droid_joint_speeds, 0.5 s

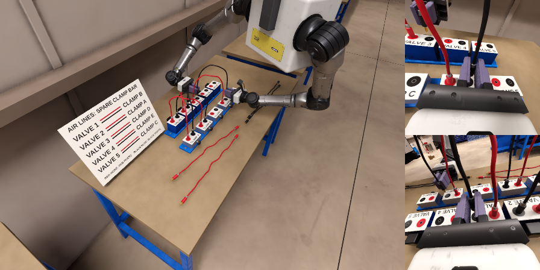R joints 16 54 -54 83 -43 90 -123, 287 -279 127, -49 87 -10, 87 49 0, 12. L joints -33 -4 -48 93 95 -18 55, 111 -215 100, 41 -90 -11, -91 -41 -1, 12. Torso joints 551. Base. Camera 772 719 885, -33 -62 -71, -89 46 1

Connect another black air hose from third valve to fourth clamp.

[0.00, -0.01, 0.00, -0.02, -0.01, 0.01, -0.01, 1.00, 0.00, -0.01, 0.02, -0.02, 0.03, -0.02, -0.04, 1.00, 0.000, 0.000, 0.000, 0.000]
